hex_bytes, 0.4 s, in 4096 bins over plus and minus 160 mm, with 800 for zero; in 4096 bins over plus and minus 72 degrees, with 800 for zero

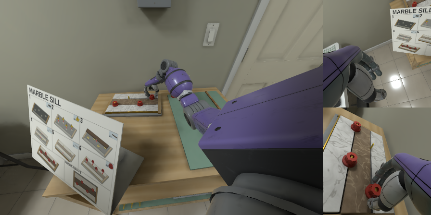R -62 411 583, 2 100 0, -92 2 38, 36, tips 15 21 125, 24 72 125, 6 72 125, -10 40 66. L -538 24 1, 14 91 -40, 30 -42 -86, 30, tips 15 -24 125, 23 -69 125, 6 -69 125, -10 -40 66. Base. Head -49 41. Camera 459, 0 66 75, 100 0 0

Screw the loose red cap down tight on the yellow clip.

7FE7FA7F78027FA4F6A19800800800800800800800800800800800800800800800800800800B0D800800800800800800800800800800800800800800800800800
